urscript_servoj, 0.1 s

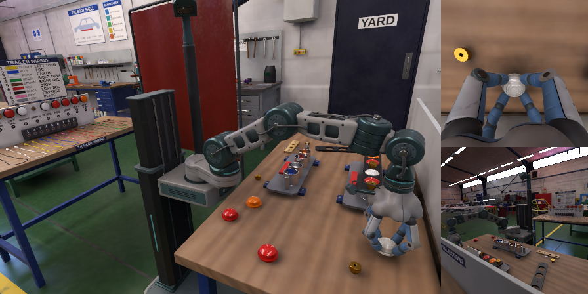R joints 23 -14 53 50 0 77 -53, 726 -144 37, 0 0 -100, 71 71 0, 38, tips 0 -29 156, 29 0 156, 0 29 156, -29 0 156. Torso joints 538. Base. Camera 642 -802 524, -48 80 -35, 87 49 -7
servoj([0.4048, -0.2514, 0.9271, 0.8689, -0.0058, 1.3436, -0.9331])
rq_move(194)
set_thumb([0.000, -0.029, 0.156])
set_index([0.029, 0.000, 0.156])
set_middle([0.000, 0.029, 0.156])
set_ring([-0.029, 0.000, 0.156])
set_torso([0.538])
set_base([0.000, 0.000, 0.0000])

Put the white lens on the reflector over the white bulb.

servoj([0.4335, -0.3333, 0.7677, 1.0815, -0.0031, 1.2917, -0.8831])
rq_move(218)
set_thumb([0.000, -0.019, 0.152])
set_index([0.013, 0.000, 0.150])
set_middle([0.000, 0.013, 0.149])
set_ring([-0.013, 0.000, 0.150])
